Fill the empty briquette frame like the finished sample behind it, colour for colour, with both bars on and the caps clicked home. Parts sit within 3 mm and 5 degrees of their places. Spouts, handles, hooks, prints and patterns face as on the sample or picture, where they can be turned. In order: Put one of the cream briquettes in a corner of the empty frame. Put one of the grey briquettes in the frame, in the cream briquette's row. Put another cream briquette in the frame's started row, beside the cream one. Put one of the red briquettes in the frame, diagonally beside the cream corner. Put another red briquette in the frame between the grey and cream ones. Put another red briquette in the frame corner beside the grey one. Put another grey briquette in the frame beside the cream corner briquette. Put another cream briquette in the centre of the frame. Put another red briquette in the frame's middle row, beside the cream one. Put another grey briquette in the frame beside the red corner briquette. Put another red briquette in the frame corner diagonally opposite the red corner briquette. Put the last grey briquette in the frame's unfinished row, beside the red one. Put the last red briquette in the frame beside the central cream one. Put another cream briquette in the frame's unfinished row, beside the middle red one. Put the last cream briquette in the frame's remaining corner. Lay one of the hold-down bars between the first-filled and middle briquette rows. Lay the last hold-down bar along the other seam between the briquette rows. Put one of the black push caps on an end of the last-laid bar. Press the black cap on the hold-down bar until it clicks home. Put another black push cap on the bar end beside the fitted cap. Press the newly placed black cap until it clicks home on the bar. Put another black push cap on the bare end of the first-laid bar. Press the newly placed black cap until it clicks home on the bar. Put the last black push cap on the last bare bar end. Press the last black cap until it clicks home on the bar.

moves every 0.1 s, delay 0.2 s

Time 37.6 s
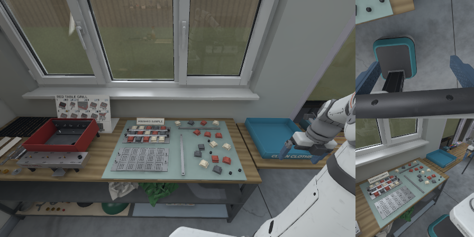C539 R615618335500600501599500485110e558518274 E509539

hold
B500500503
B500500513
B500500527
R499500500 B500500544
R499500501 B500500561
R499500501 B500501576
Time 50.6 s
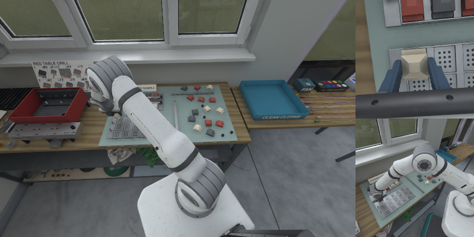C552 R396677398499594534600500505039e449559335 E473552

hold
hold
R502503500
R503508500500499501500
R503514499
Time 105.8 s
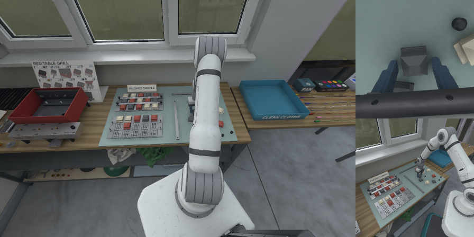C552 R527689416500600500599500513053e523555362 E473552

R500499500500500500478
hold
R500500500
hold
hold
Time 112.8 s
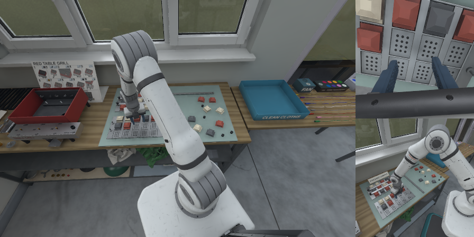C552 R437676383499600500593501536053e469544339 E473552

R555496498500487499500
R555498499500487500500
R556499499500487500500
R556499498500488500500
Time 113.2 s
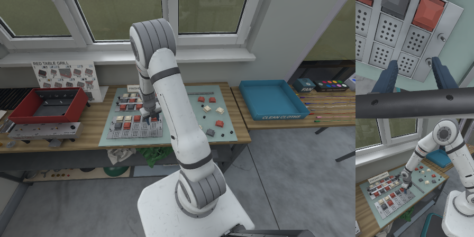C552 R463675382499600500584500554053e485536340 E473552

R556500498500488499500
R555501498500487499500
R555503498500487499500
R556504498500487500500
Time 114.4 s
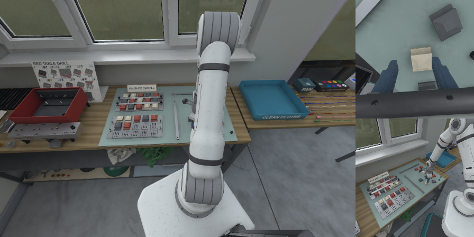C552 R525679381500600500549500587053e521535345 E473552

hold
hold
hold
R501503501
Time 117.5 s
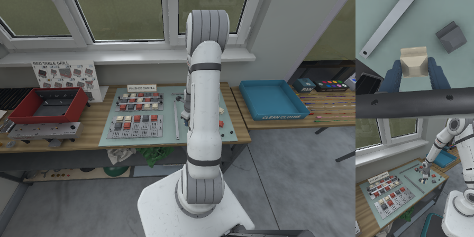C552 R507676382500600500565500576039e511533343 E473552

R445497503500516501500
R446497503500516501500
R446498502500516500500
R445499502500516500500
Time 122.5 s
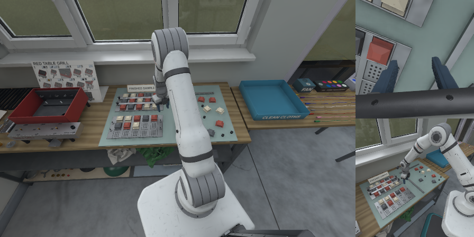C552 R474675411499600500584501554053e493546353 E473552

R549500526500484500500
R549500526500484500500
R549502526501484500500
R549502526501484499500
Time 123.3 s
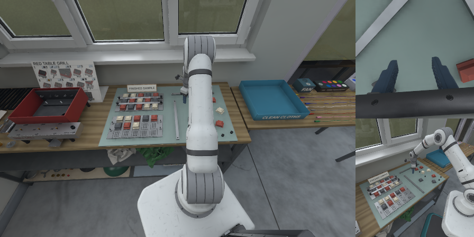C552 R517676434500600500550500587053e518558364 E473552

R542506523500486499500
R536506519501488499500
R525504513501492500500
R515502508500495500500
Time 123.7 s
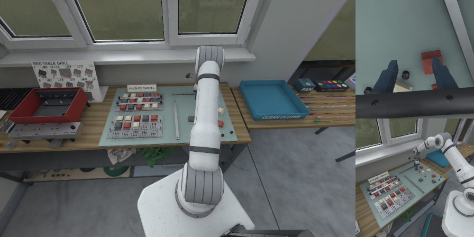C552 R535678444500600500531500595053e527568369 E473552

R507501504
hold
hold
hold
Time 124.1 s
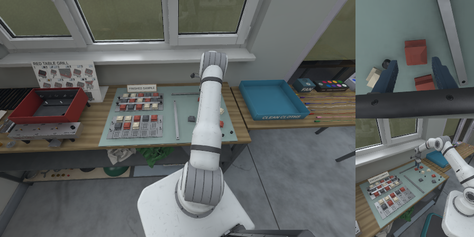C552 R541679447500600500524500597053e530571370 E473552

R500503501
R500508502
R500514502
R499517501
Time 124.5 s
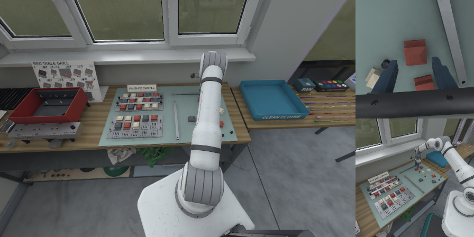C552 R541681448500600500524500597053e530573370 E473552

R499517500
R500515500501500500500
R500510500
R500506499
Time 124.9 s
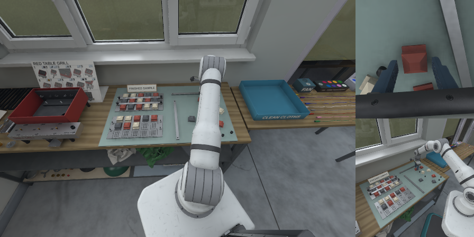C552 R541687448500600500524500597053e530577372 E473552

R500502500
hold
R500500500500500500478
hold
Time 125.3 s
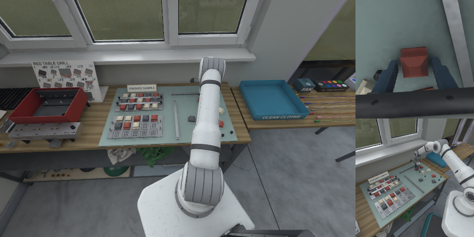C552 R541689448500600501524500597053e530578372 E473552

hold
hold
hold
hold
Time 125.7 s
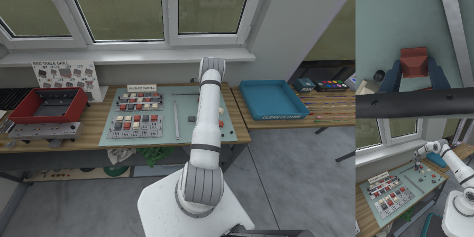C552 R541689448500600500524500597039e530578372 E473552

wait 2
R500494500
R500488500
R496477497500502500490
R489472492500504500500
R474473484500509500500
R461481476500514500500
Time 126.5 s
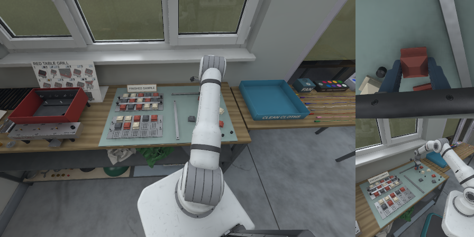C552 R539683447500600501526499597039e529571370 E473552

R454488472500517500500
R453492471499517500500
R453495470499517500500
R452496470500518500500
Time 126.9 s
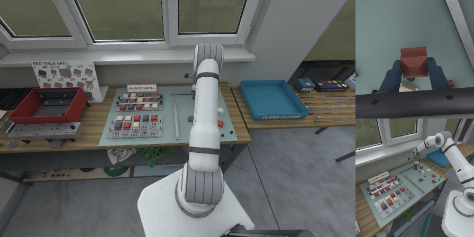C552 R526676439500600501542499591039e522561366 E473552

R452496470500518500500
R452496471500517501500
R453497471500517501500
R452497471500518500500
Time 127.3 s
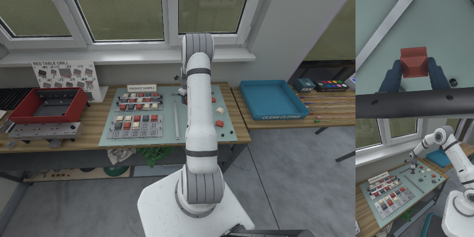C552 R504674425501600501566499575039e508550359 E473552

R452498470499518500500
R452499470500517500500
R453501470500517501500
R453501471500518501500
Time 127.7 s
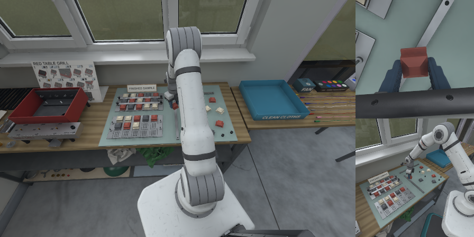C552 R485674413501600501582499557039e497545353 E473552

R453503471500518501500
R452504471500518500500
R452505470500517500500
R454505472500517500500
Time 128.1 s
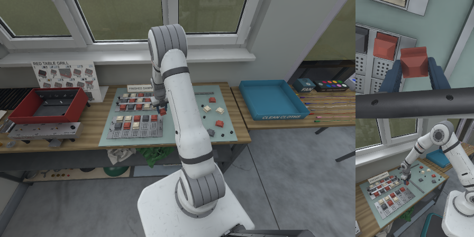C552 R468675402500600501593500537039e489543348 E473552

R459506474500515501500
R466506478500513501500
R476504485500509501500
R485502491499506500500
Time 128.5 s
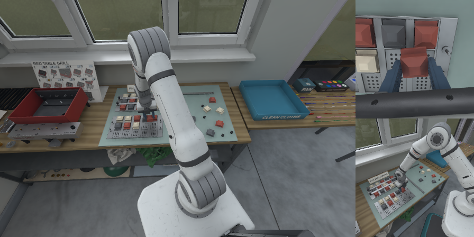C552 R447677389500600501599500512039e475544342 E473552

R493500496
R498500499500501500500
hold
hold
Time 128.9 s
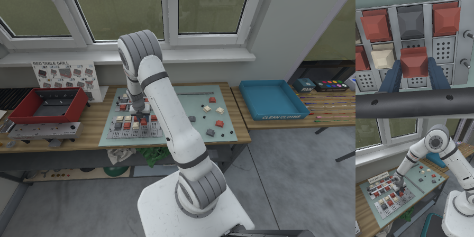C552 R441678386500600500600500505039e472544341 E473552

R500504500
R500508500
R500514500
R500517500
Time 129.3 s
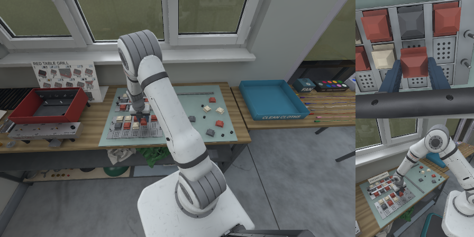C552 R441679386500600501600500505039e472545342 E473552

R501516499
R501513500
R500508500
R500505500
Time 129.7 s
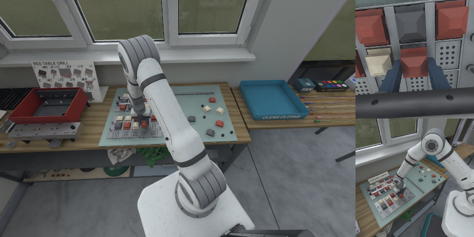C552 R442685386500600501600500505039e470549344 E473552

R500502500
R500501500500500500510
R500500500500500500508
hold
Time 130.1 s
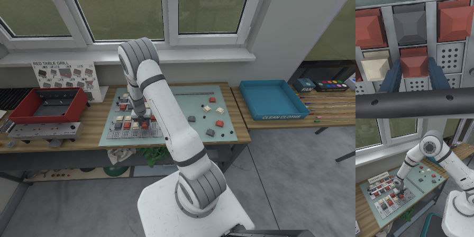C552 R442688386500600501600500505039e470551345 E473552

hold
hold
hold
R500495500
R501489500500499500500
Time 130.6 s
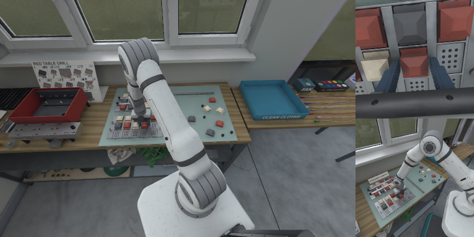C552 R442688386500600501600500505047e470551345 E473552

R508481501500496500500
R516478502500492500500
R526481504500487500500
R533487505500483500500
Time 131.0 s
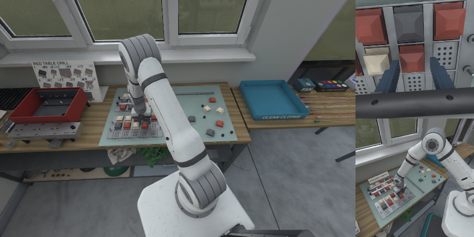C552 R444683386500600501600500509047e471548344 E473552

R536493506499481500500
R536495506500481500506
R536497506500481500500
R536497506500481500500
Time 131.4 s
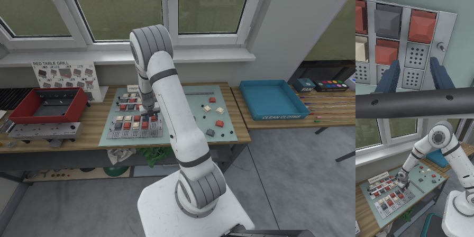C552 R459678389500600501594500535047e482541344 E473552

R537497506500481500500
R537497506500481499500
R536498505500481499500
R536499506500481500500
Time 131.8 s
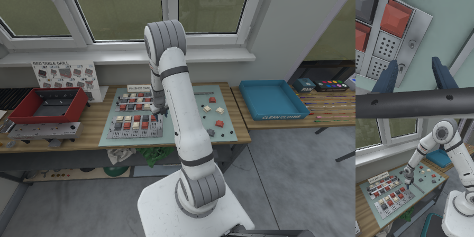C552 R472677391499600501583500556053e489539345 E473552

R536499506500481500500
R537500506500481500500
R536501505500480499500
R536501505500480499500
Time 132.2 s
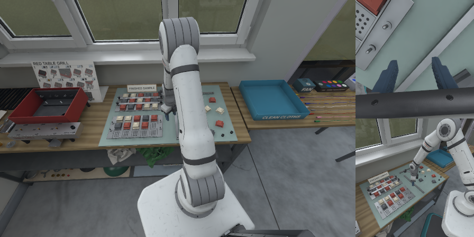C552 R489676394499600501562500579053e500538347 E473552

R536502506500481500500
R536503506500481500500
R536504506500481500500
R535504505500481500500
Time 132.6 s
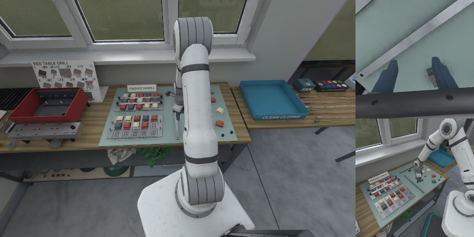C552 R504677397499600501538500593053e509539349 E473552

R532504505500484500500
R527504504500486499500
R518502503500490499500
R511501502500494500500
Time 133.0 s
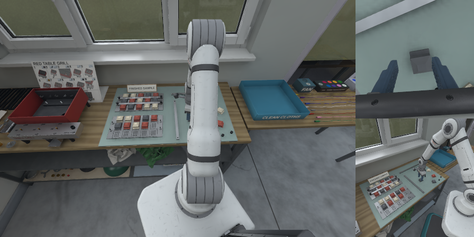C552 R515679399499600500517500599053e515540351 E473552

R505500501500497500500
hold
R500500500
hold
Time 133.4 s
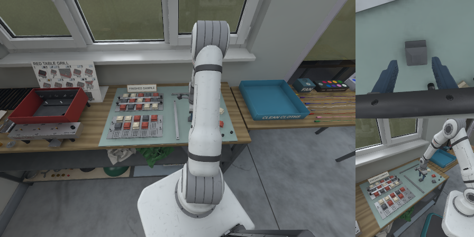C552 R520679399500600500509500600053e518541352 E473552

hold
R500503501
R501508502
R501514502
R501518501
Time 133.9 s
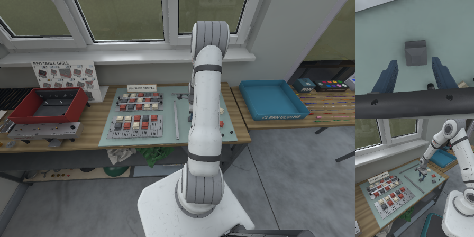C552 R520680400500600500509500600053e518542352 E473552

R500517501
R500515500
R500510500
R500506500
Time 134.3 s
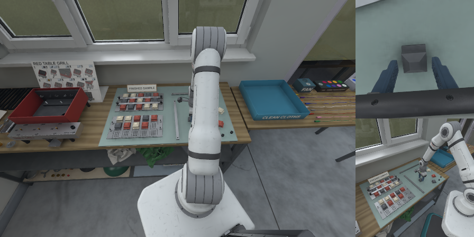C552 R520687400500600500509500600053e519546356 E473552

R500502500
hold
R500500499500500500478
hold
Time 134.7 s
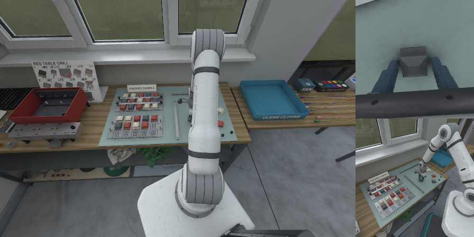C552 R520689400500600500509500600053e519548358 E473552

R500500500
hold
hold
hold
hold
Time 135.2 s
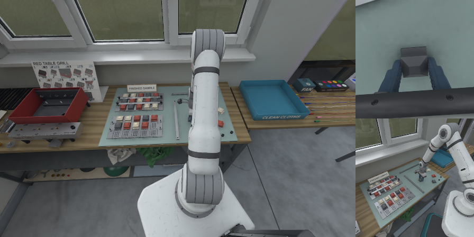C552 R520689400500600500509500600040e519548358 E473552

hold
R500495500
R499488500500501500500
R496478499500503500500
R490472498500506500500
R482475496500512500500
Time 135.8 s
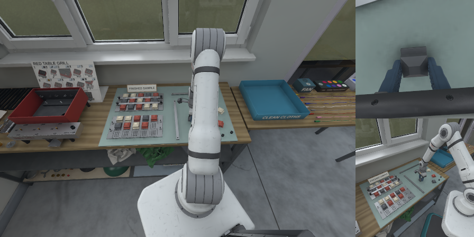C552 R520686400500600500510500600039e518545355 E473552

R474483495500516500500
R470490494500519500500
R469493494500519500500
R470496493500519500500
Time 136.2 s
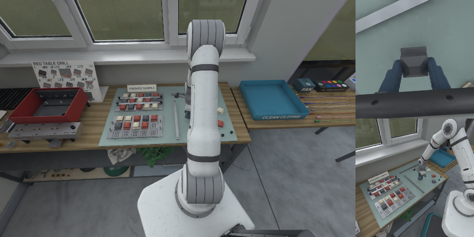C552 R511677398500600501527500596039e512539350 E473552

R470497494500519500500
R470498494500520500500
R470498494500520500500
R470498493500519501500
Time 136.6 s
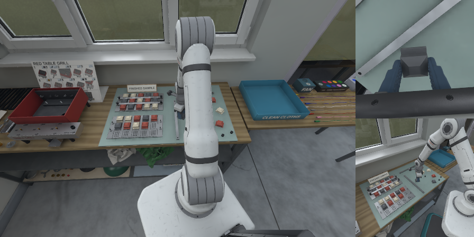C552 R499676396500600501553499585039e505538348 E473552

R470498494500519501500
R470499494500519500500
R470500494500519500500
R470501493500519500500
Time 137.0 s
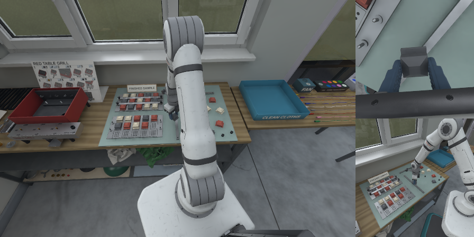C552 R486675393500600501574500567039e498538346 E473552

R471501494500520501500
R470502494500520501500
R470503494500519500500
R470503494500519500500
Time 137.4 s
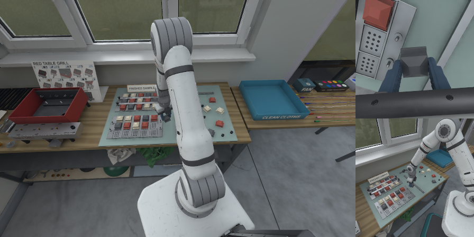C552 R476676391500600500588500547039e492538345 E473552

R471503494500519500500
R474503494500517500500
R478503495500514500500
R484502497500510501500
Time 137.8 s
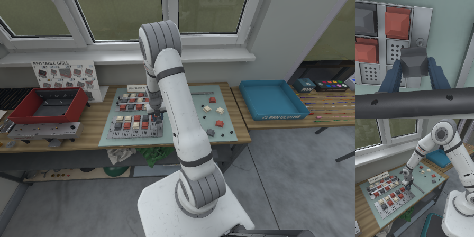C552 R463677388500600500598500521039e485540344 E473552

R491501498500506501500
R496500499500503500500
hold
hold
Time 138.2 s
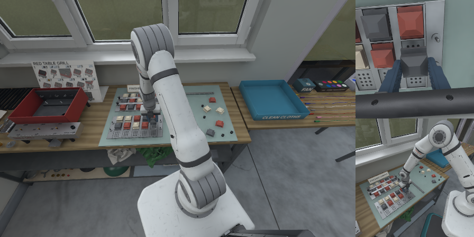C552 R456678386500600500600500506039e480541343 E473552

hold
hold
R501504500
R501508500
R500514500
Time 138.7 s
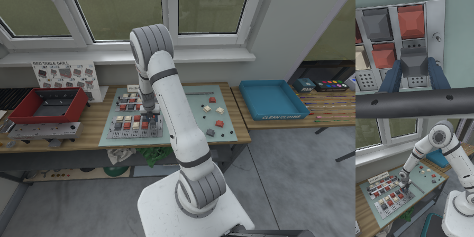C552 R456678387500600500600500505039e480542343 E473552

R500517500
R500516500
R501513500
R500509500501500501500
